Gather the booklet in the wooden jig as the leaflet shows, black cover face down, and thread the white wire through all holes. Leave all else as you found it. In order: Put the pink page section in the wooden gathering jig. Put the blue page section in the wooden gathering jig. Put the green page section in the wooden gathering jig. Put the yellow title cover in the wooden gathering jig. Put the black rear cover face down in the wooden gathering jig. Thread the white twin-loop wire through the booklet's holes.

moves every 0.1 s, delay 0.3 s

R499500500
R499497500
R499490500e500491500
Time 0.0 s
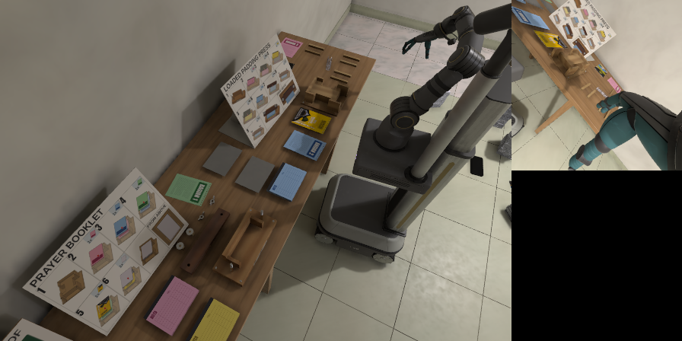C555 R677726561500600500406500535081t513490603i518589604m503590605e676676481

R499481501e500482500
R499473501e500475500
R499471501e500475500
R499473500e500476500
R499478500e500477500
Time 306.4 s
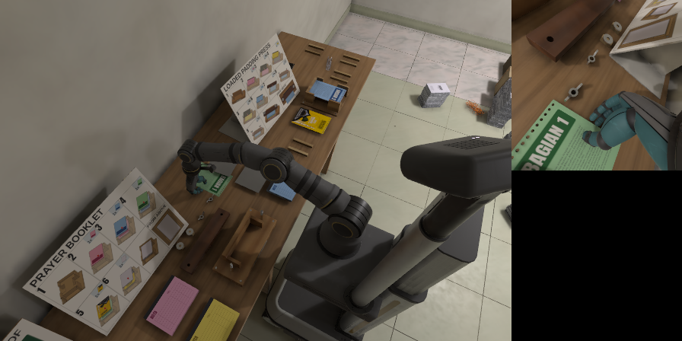C555 R447770417534586539445552435020t513523604i518555605m503556606e516700392

R500493502502501498500m501495498
R501493502502500498500
R501494502
R501495502
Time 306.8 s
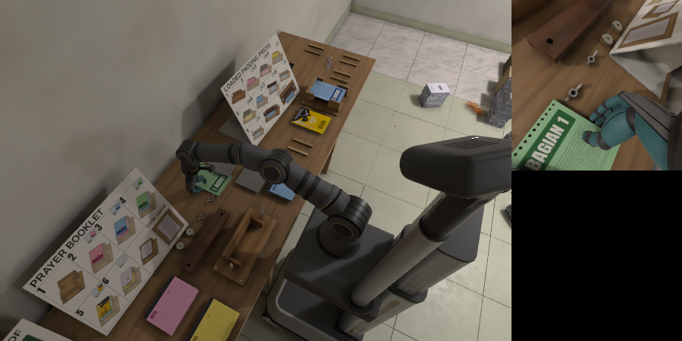C555 R447769417536584541445554436021t513523604i518555605m503557606e515700391

Rm500496499
Rm500498499
Rm500502500
Rm500503501
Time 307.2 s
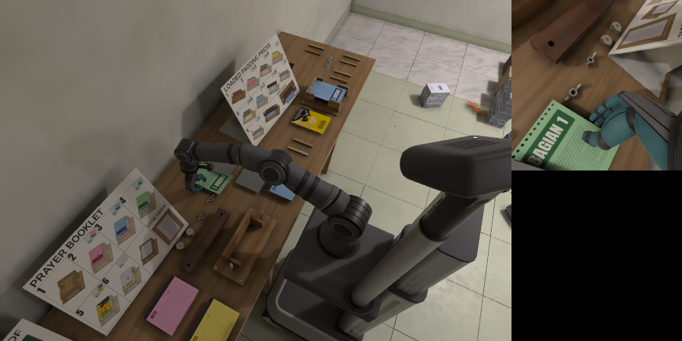C555 R448767417537583543446556437019t513523604i518555605m504553605e515700390

R500500500500499500500
R499500498498492502500
R498500496496485503500
R497502496494481504500
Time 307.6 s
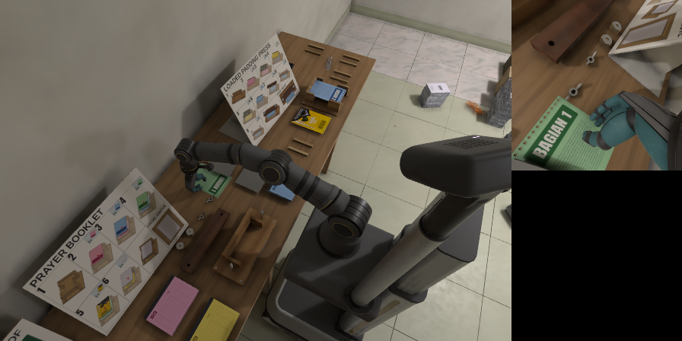C555 R448767417537583543446556437019t513523604i518555605m504554604e515700390

R497505497492481505500
R497508499490482506500
R498508501489483506500
R500507502491485504500
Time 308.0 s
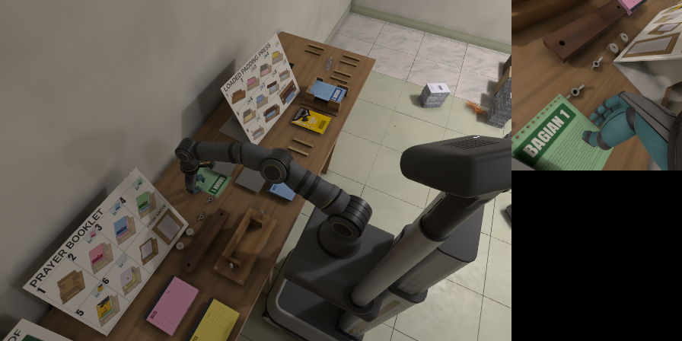C555 R446767416526586544457551425019t513523604i518555605m504555605e515699391

R501505503494487502500
R502503504497491501500
R503501505499496500500
R504500506
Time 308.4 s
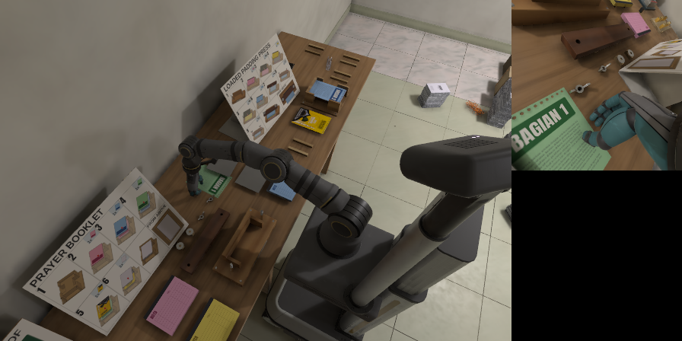C555 R445770416512592537472539412019t513523604i518555605m504555605e516704394

R504500506
R503500504502500499500
R502500503504500499500
R501500502
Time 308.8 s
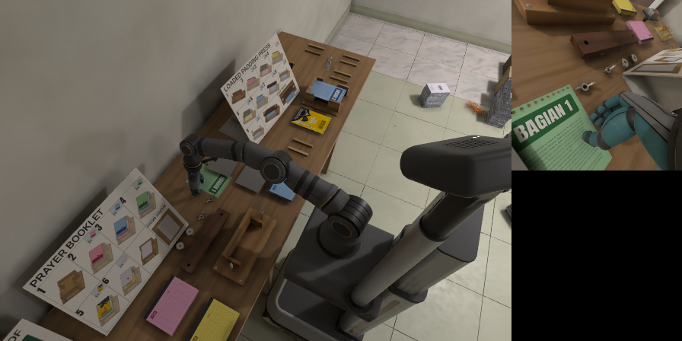C555 R446771418509593536477537410019t513523604i518555605m504555605e516706395

hold
hold
hold
R501501500505500499500i500499500
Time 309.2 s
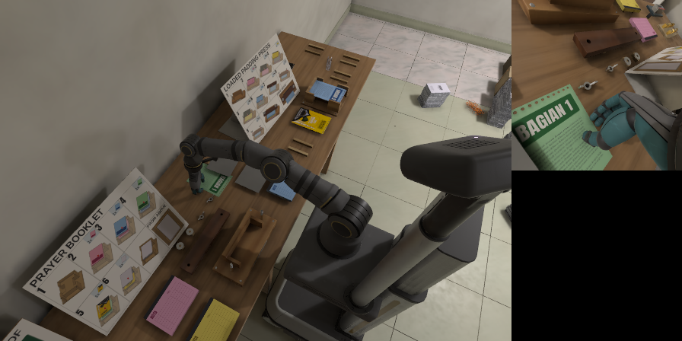C555 R447771419510592539477540411020t513523604i518556605m504555605e516705395

R501500499509500498500
R501500499512500497500
R501500499511500497500
R501499500508500497500i500499500
R501498501505500498500
R501497501503500499500
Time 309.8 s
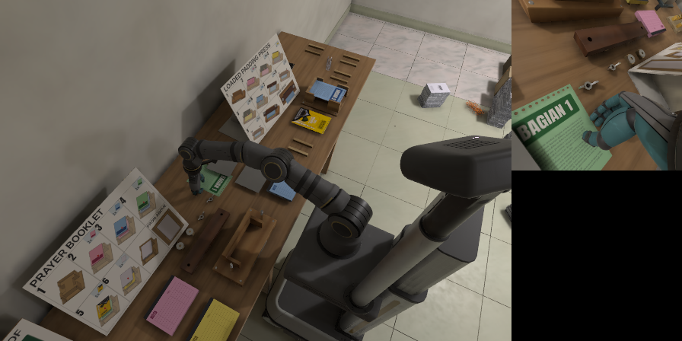C555 R447770418511588545477547414020t513523604i518556605m504555605e516701393

R501497501i500497499
hold
hold
Ri501496499
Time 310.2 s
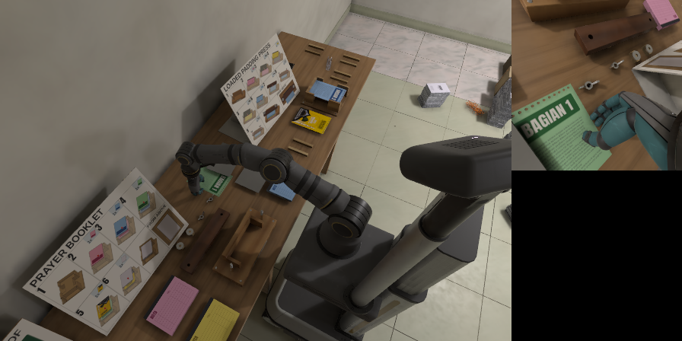C555 R447770418514583554479556420020t513523604i518557606m504555605e515699391

Ri501495499
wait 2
R501498502501498499500i500494499
R501496502501496499500
R501495502501495500500i499494499
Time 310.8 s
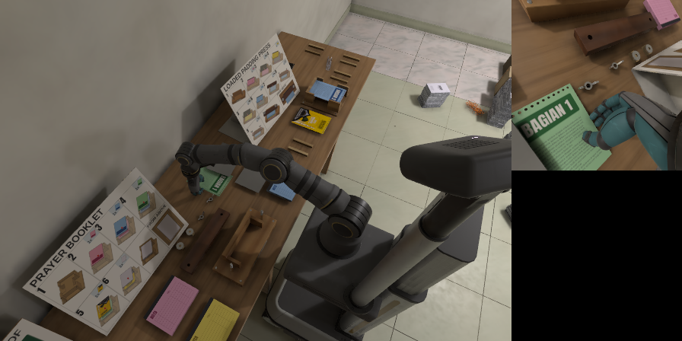C555 R447769418514583554479556420020t513523604i518557605m504555605e515699391

R502495502501495500500
R502496502i499494499
hold
R501499502500499500500i500493498
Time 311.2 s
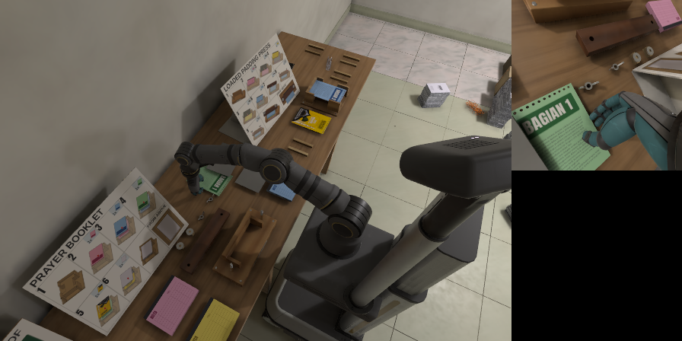C555 R446768418512582555482557420020t513523604i518556606m504555605e515699390

hold
hold
Ri501499500
Rt499499500i500503501m500501500
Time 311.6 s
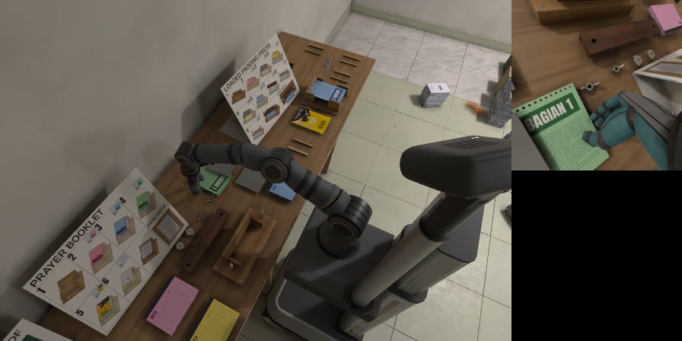C555 R447767418511582556485557419020t513523604i517555606m504555605e516698390

Ri500502500
hold
Ri500501500
Ri500502500
Ri500502500
Ri500502500
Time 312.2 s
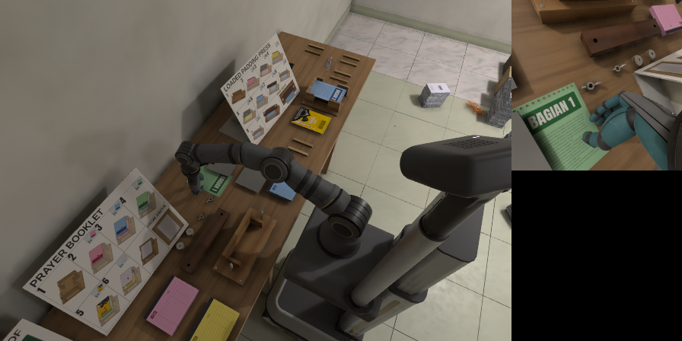C555 R447767418511582556485557419020t512522604i518553604m503556605e516698391

Ri500503500
hold
Ri500503500
Ri500503500
hold
Ri500502500
hold
R500500500499501500500
R500499498497504500500
